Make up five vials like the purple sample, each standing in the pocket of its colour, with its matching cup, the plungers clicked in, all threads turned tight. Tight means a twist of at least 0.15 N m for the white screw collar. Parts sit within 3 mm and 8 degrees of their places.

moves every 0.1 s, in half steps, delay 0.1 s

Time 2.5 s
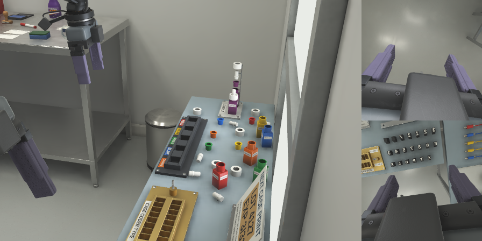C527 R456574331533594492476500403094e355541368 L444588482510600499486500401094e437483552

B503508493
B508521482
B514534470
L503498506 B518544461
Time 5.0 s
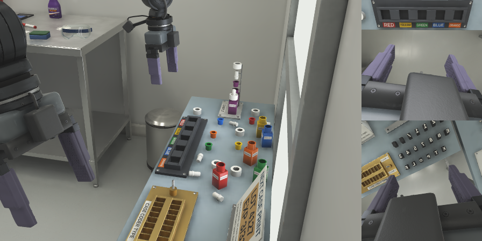C527 R461581350530594483451500413094e374549413 L491595498509600496459500409094e504490567

hold
hold
L503494499500500500460
L512488495500502500460
L537484481498502499460
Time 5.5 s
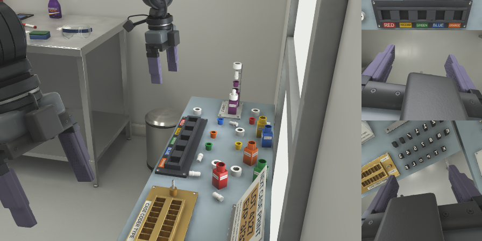C527 R461581350530594483450500413094e374548413 L491594498509600496459500409094e504490567

L564484468498504499500
L585492459499508497500
L595500452499510497460
L596506451499510497474
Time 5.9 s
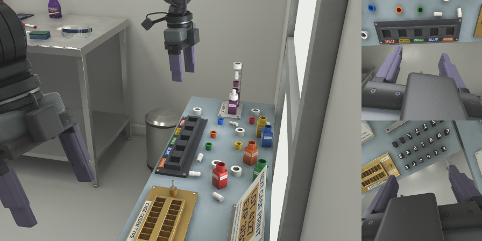C527 R461581350530594483450500413094e374548413 L507591490510599495455500411061e507491563

L597512452497512496500
L597522453497512496500
L593530456497512496500e525520457
L589540454497512494500e523524451
